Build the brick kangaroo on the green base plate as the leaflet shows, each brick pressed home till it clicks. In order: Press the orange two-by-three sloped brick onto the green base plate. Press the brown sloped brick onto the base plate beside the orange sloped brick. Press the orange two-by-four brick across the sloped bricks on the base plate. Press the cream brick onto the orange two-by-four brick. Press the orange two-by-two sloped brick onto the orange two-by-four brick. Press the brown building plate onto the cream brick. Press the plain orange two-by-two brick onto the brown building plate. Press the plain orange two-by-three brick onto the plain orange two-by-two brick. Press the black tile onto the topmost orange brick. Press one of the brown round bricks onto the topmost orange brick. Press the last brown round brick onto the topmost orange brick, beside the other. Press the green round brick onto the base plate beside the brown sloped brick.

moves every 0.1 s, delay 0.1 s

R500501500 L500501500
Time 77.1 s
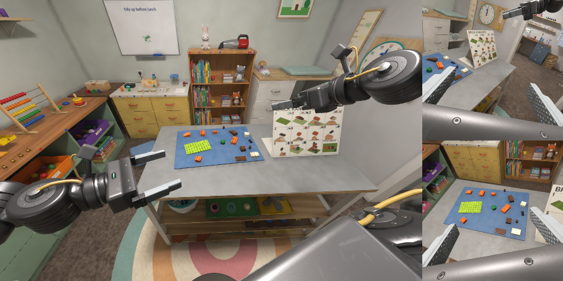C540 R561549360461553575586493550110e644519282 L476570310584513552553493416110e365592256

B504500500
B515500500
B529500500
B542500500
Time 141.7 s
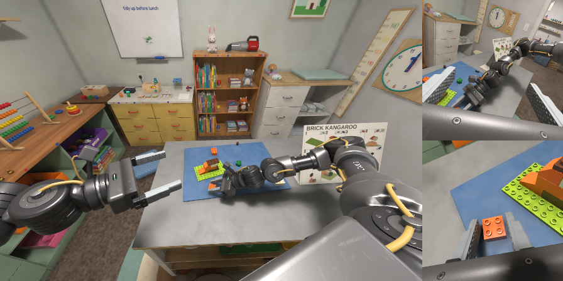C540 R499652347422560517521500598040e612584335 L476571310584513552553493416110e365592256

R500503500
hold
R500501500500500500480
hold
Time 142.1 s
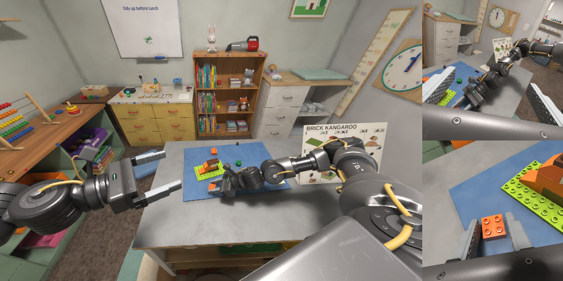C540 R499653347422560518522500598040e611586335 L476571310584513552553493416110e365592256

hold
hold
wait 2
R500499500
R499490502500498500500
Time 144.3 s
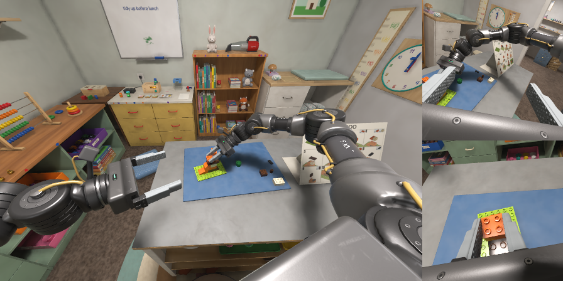C540 R497633374424560473466500594031e593567349 L476571310584513552553493416110e365592256

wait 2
R500502500
R500503500
R500505499
R500505499
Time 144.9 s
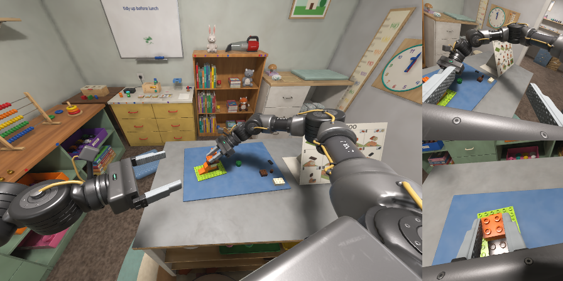C540 R497633374424560473466500594031e593567349 L476571310584513552553493416110e365592256

R500505500
R500505500
R500506500500500499500
R500508500
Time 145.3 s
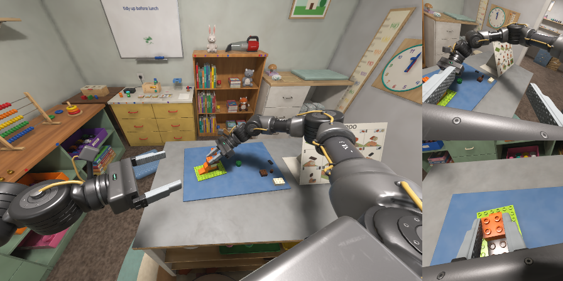C540 R497635374424560473466500594031e593568349 L476571310584513552553493416110e365592256

R500510500501500498500
R500512500
R501511500
hold
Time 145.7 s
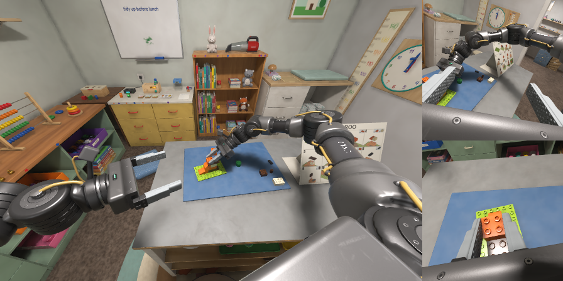C540 R497636375425560473466499594031e592568350 L476571310584513552553493416110e365592256

hold
R500506500500500499500
R500502500
R500501500
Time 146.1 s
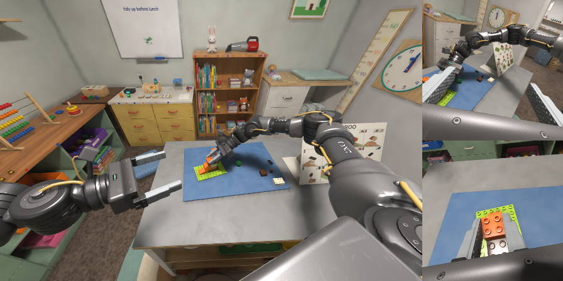C540 R497635374424560473466499594031e592569350 L476571310584513552553493416110e365592256

hold
R500501500500500500500
R500501500500500500510
R500501500500500500509
hold
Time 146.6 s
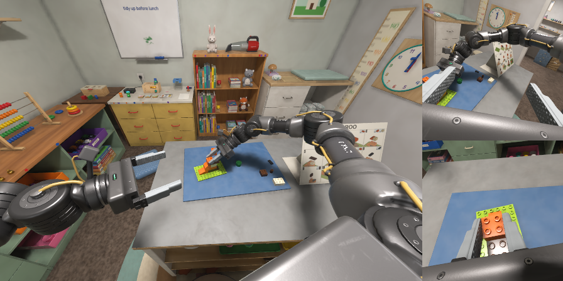C540 R497635374425560473466500594031e592568349 L476571310584513552553493416110e365592256

hold
R500500500
R500493500
R500485500
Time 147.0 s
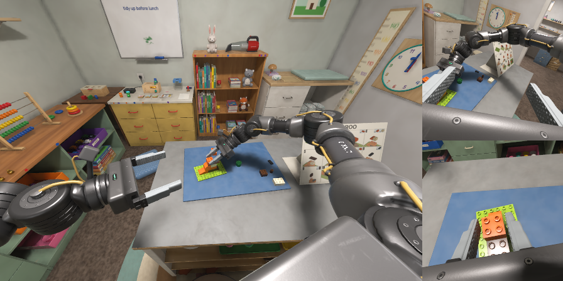C540 R497635374425560473466500594040e592568349 L476571310584513552553493416110e365592256

R501476503500501500500
R502473508500502500500
R504483521500504501500
R507501534499507501518
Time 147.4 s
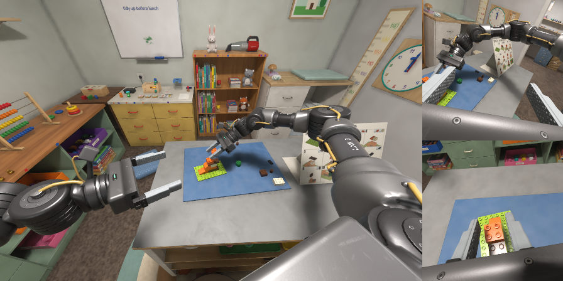C540 R497625377424560475468499595040e594564349 L476571310584513552553493416110e365592256

R509519544499509502500
R511530548500510502500
R511537548500511502500
R511537546500511502500
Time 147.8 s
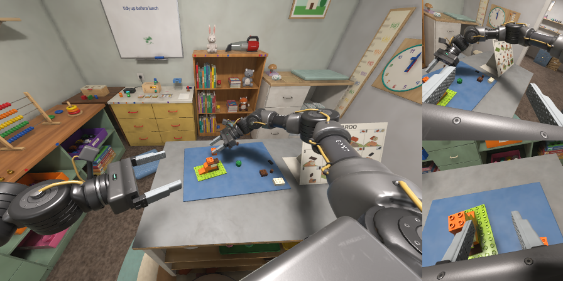C540 R501633394420558484480500598058e590568350 L476571310584513552553493416110e365592256

R509533539500509501500
R506525530500507500500
R503515517
R501507507501502500500
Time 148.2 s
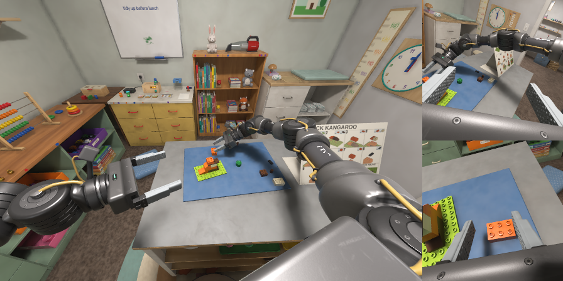C540 R504644409418556493491501600058e578577352 L476571310584513552553493416110e365592256

R501503502
hold
hold
hold
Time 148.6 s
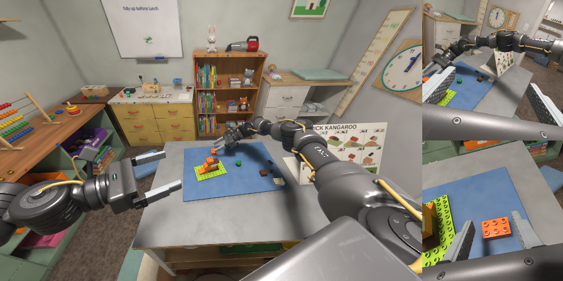C540 R504645410418556494492500600058e577578352 L476571310584513552553493416110e365592256

hold
R498505500
R496509500
R493515499499500501500
R493518500
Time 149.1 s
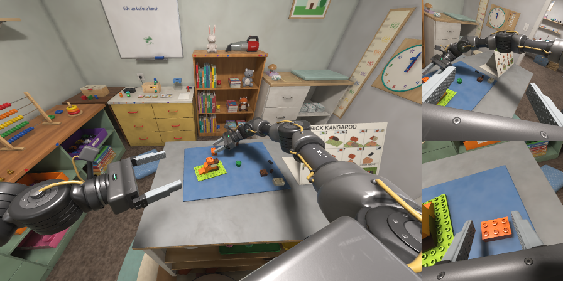C540 R503647410418556494492500600058e575580352 L476571310584513552553493416110e365592256

R495517500
R499511501
R500505500
hold
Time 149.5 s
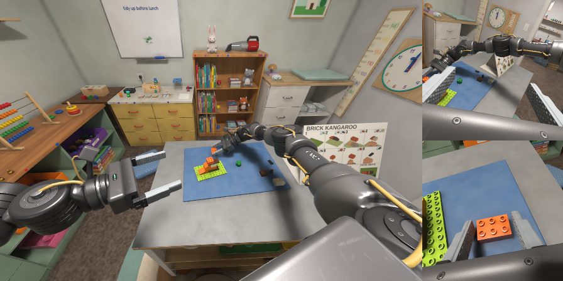C540 R502653410417556493492500600058e571584351 L476571310584513552553493416110e365592256

hold
hold
R500502500500500500478
hold
R500501500
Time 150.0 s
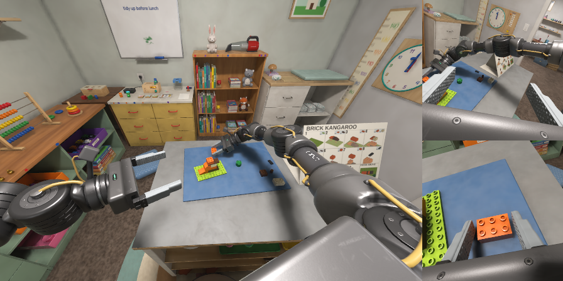C540 R502653410417556494492500600058e570584351 L476571310584513552553493416110e365592256

hold
hold
hold
R500497500
R500488499500502500500
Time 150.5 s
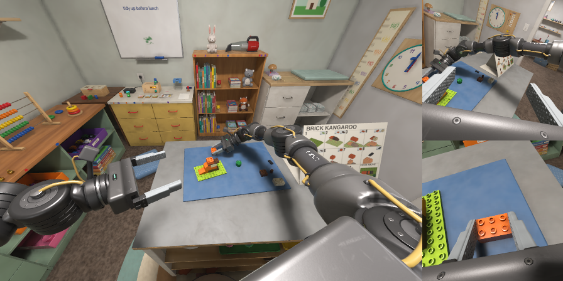C540 R502653410417556494492500600047e571584351 L476571310584513552553493416110e365592256

R499482496500506500500
R498479491500511500500
R498478487500515500500
R498479484500518500500
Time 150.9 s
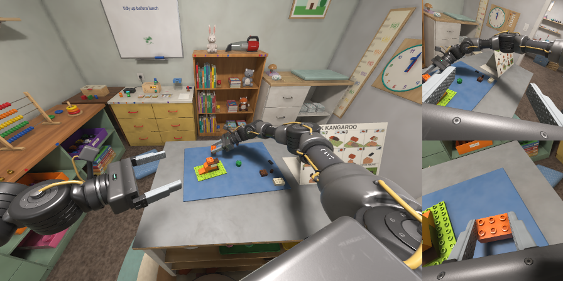C540 R501645407417556503504500600047e582580350 L476571310584513552553493416110e365592256

R497480483500519500500
R497481483500520501500
R497481483500520501500
R498481483500520500500
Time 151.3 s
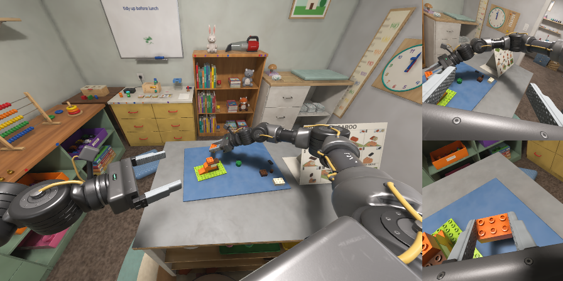C540 R500637401421556526532500595047e600579344 L476571310584513552553493416110e365592256

R498480483500519500500
R498482483500519500500
R498482483500520500500
R499483483500520500500
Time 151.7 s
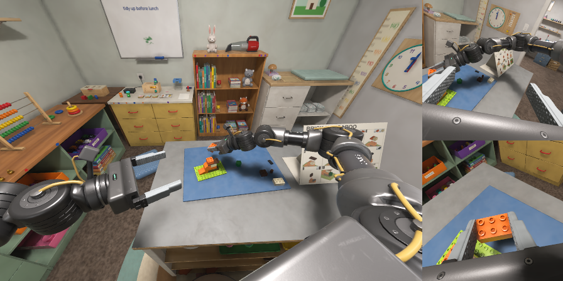C540 R500628394431556546556501583047e606578341 L476571310584513552553493416110e365592256

R499487483500520499500
R499493483500520499500
R499498483500520500500e476495513
R500504483500520500500
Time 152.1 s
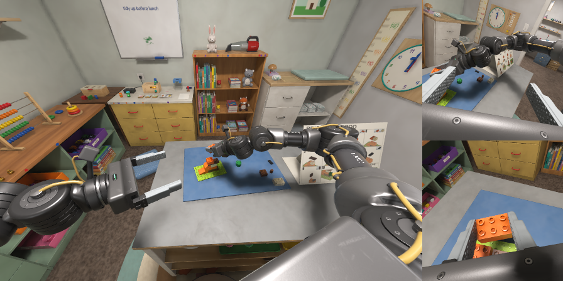C540 R500623386447556564577501563047e603577343 L476571310584513552553493416110e365592256

R500508484500518499500
R500507487500515499500
R500508490499512499500e443486520
R499507493500510499500e437476520
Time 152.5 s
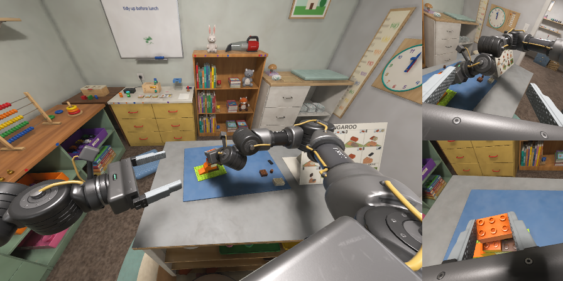C540 R499625379463556574590501544047e589577349 L476571310584513552553493416110e365592256

R498508495500508499500e437461518
R501507500501506499500e449454512
R504506503500504498500e470466506
R504505503e488481503
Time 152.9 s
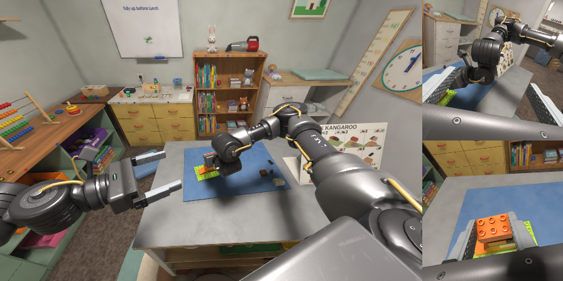C540 R499627377470555578594501535047e567564356 L476571310584513552553493416110e366592256

hold
hold
hold
hold
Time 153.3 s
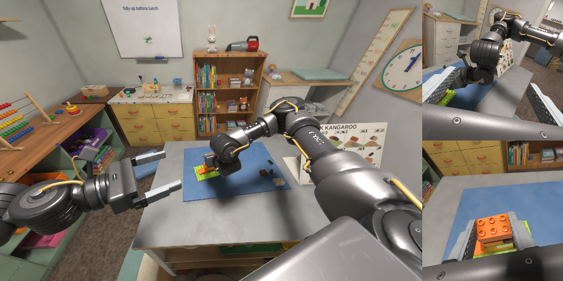C540 R500628377471556578594500534047e563560356 L476571310584513552553493416110e365592256

R500503501e498494500
R500504502e497492500
R500505502e496491500
R499504501500501500500e496492500 Le499496500
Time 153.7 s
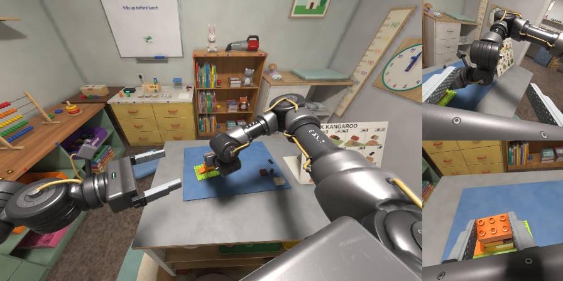C540 R500627378471556578594500534047e563558356 L476569310584513552553493416110e365591256

R500505500e495494500
R500505500e496493500
R501508500e497494500
R501509501e499495500
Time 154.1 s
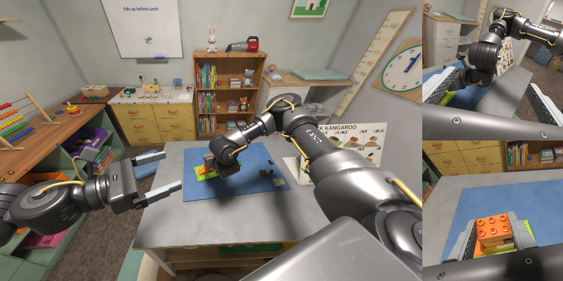C540 R499630378472556578594500534047e561558356 L476571310584513552553493416110e365592256

R501512501498500499500e502499500
R501514501e503502500
R501515501e503503500
Re501502500
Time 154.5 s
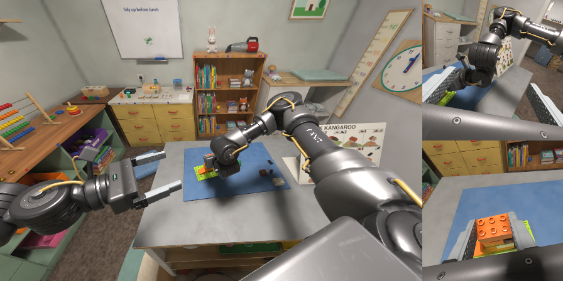C540 R499630379472555579594501534047e561557357 L476571310584513552553493416110e365593257

hold
hold
R501511501
R501507501497500499500
R501503501498500499500e496491500
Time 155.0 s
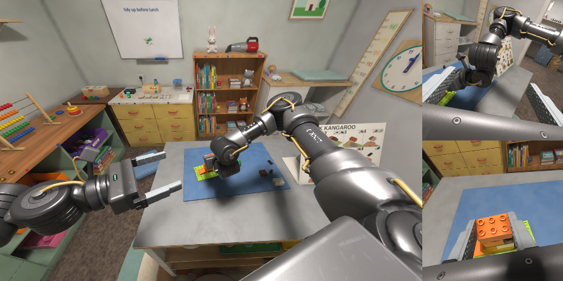C540 R499630379472555579594500534047e561557357 L476571310584513552553493416110e365593257

R500499501e492486500
Re492486500
Re494488500
hold
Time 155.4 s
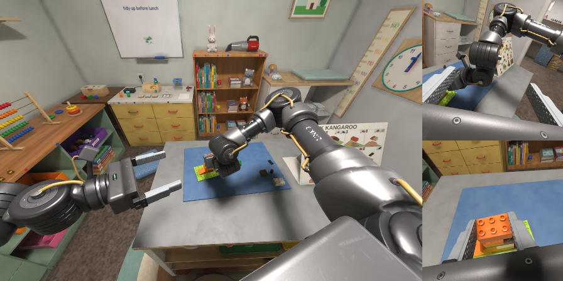C540 R500629378472556578594500534047e559553356 L476571310584513552553493416110e365592256

hold
hold
hold
hold
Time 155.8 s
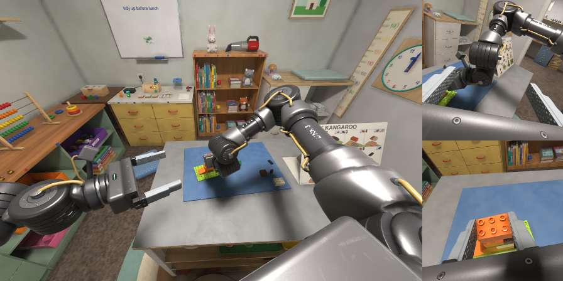C540 R499629378472556578594500534047e558552356 L476571310584513552553493416110e365592256

R501501500
hold
R501501500
R501502500
R500503500
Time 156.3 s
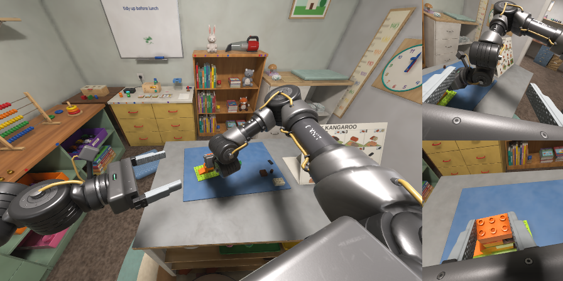C540 R500629378472556578594500534047e558552356 L476571310584513552553493416110e365592256

R500505500
R500507500
R501508500
R501510500499500500500
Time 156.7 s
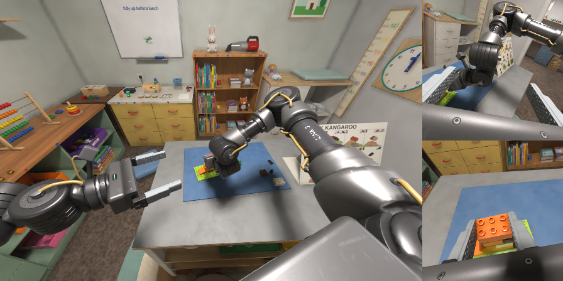C540 R500630378472556578594500534047e558553356 L476571310584513552553493416110e365592256

R501512500498500499500
R501510500
hold
hold
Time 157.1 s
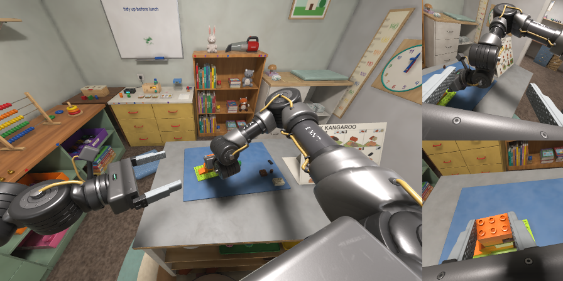C540 R500631379472555578594501534047e559554357 L476571310584513552553493416110e365592256

R501506500
R500502500499499499500
R500501500
hold
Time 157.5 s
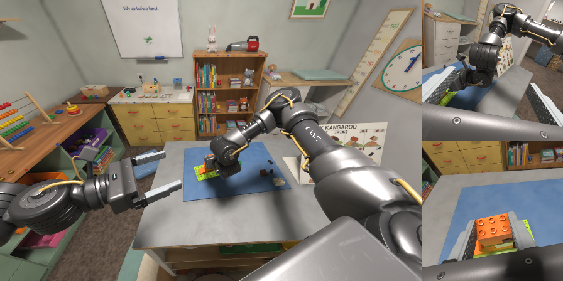C540 R500631378471556578594500534047e559554356 L476571310584513552553493416110e365592256

R500501500500500500500
R500501500500500500510
R500501500500500500509
hold
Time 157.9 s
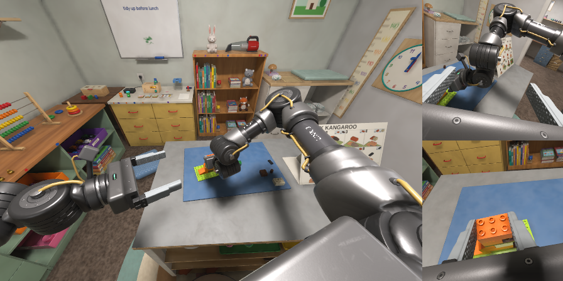C540 R500631378471556578594500534047e559554356 L476570310584513552553493416110e365592256

hold
R500500500
R501494500
R502487501500501500500
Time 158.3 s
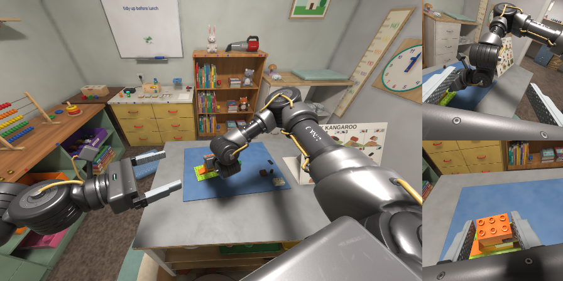C540 R500630378471556578594500534056e559554356 L476571310584513552553493416110e365592256

R508483502498504500500e489471498
R515483503497508499486e482460495
R526490505495513498500e484459494
R533499506493516498500e486464492
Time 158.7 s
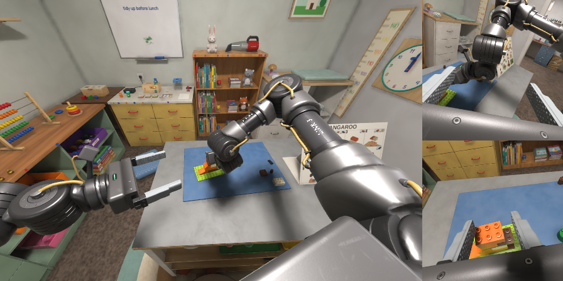C540 R504623379477558578596501527056e555544355 L476570310584513552553493416110e365592256

R538505507492518499500e494470493
R539508507492519499500
R538510506492519499500
R538513505492519500500
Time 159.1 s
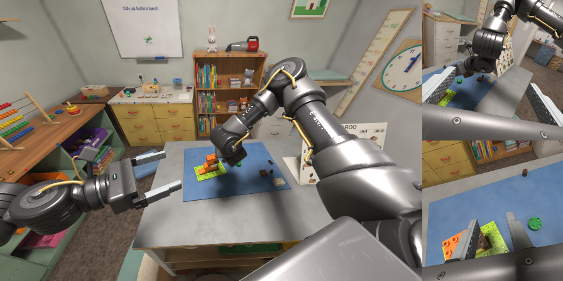C540 R519625381498567574600501502042e553534353 L476571310584513552553493416110e365592256

R538514505492518501500
R538514505492518501500
R537514505492518501500
R536514505492519502500e524500498
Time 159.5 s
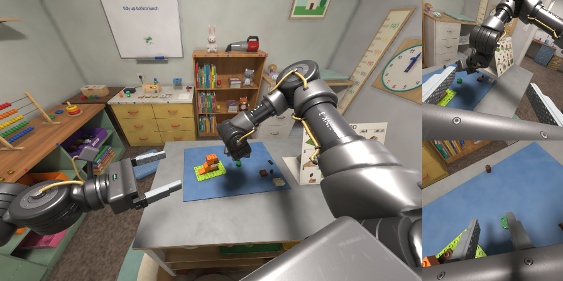C540 R535630384515575564597501476042e562536353 L476571310584513552553493416110e365592256

R535513504493518503500
R536513505493518503500
R536513504493518504500e531510497
R536513504493518504500
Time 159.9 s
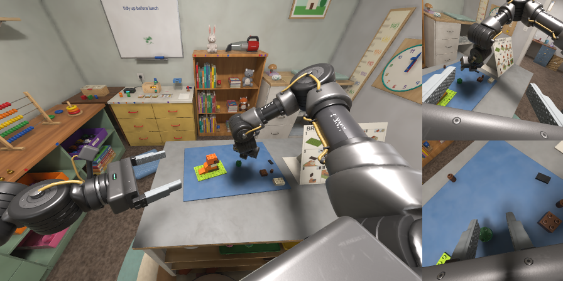C540 R550635386528582550587500452042e573537353 L476570310584513552553493416110e365592256

R535513504494518505500
R534513504494518505500
R534513504494518505500
R534513505495518506500
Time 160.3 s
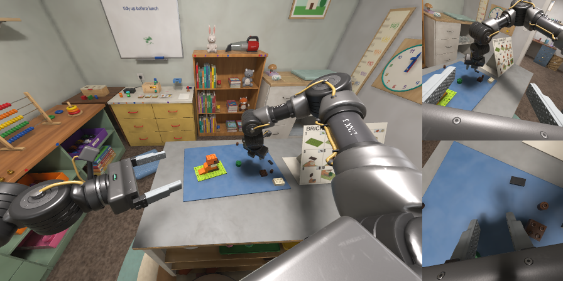C540 R564640388533588534572500430042e585542351 L476571310584513552553493416110e365592256

R534513505495518506500
R533513504496518506500
R532512504496518506500e524513491
R529511504497516506500e522511491
